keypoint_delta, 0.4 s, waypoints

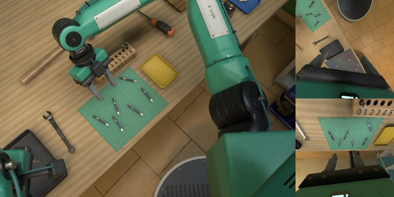R -120 807 350, 37 85 -37, 61 8 79, 51. L -230 619 49, 0 100 0, 5 0 -100, 110. Camera 930, 1 93 37, 100 -1 0

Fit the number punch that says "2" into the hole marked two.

R507569477503474474514463433 L500500500500500500500500500
